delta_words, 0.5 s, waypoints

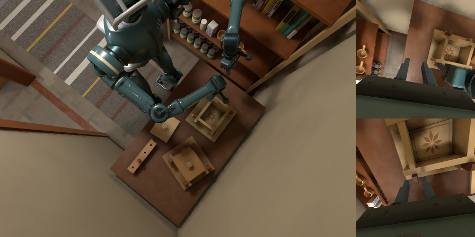R 190 1030 269, 1 100 -1, -62 0 -79, 33. L 280 935 378, 25 94 -24, -62 -4 -78, 32. Base. Camera 1152, 0 99 13, 100 0 0

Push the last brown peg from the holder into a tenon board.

R left 113 up 21 near 100 tipnear 6 tipright 9 L right 0 B500500500
